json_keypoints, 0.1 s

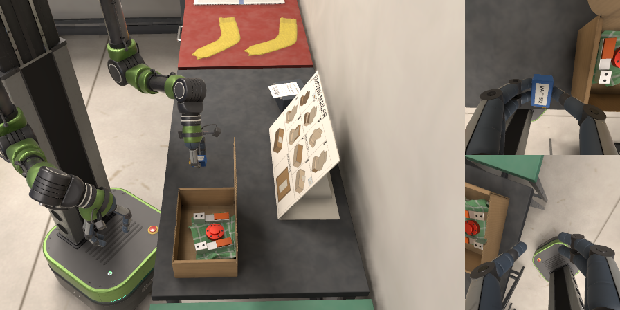R 481 -253 152, 17 4 -99, -49 -87 -12, 50, tips 0 -34 146, 12 33 147, -12 32 146. L 478 115 118, 5 8 -100, 51 -86 -4, 24, tips 0 20 144, 12 -21 146, -12 -21 146. Base. Camera 1150 -641 1151, -41 57 -71, 82 57 -1
{"right": {"points": [461.1, -258.2, 270.7, 498.1, -223.0, 156.7, 464.2, -283.4, 148.3], "thumb": [0.0, -34.3, 145.8], "index": [11.5, 32.8, 146.7], "middle": [-11.5, 32.5, 146.4]}, "left": {"points": [471.5, 106.0, 237.8, 489.1, 96.5, 117.5, 466.7, 134.0, 119.2], "thumb": [0.0, 19.7, 143.9], "index": [11.5, -21.1, 146.1], "middle": [-11.5, -21.3, 146.1]}, "base": [0.0, 0.0, 0.000]}

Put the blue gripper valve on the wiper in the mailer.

{"right": {"points": [461.0, -258.4, 270.7, 498.2, -222.8, 156.7, 464.0, -283.6, 148.3], "thumb": [0.0, -34.5, 145.8], "index": [11.5, 33.1, 146.8], "middle": [-11.5, 32.8, 146.5]}, "left": {"points": [512.8, 24.1, 255.0, 527.6, 22.2, 135.1, 512.3, 46.8, 136.3], "thumb": [0.0, -2.1, 134.0], "index": [11.5, -1.9, 138.9], "middle": [-11.5, -2.3, 139.5]}}
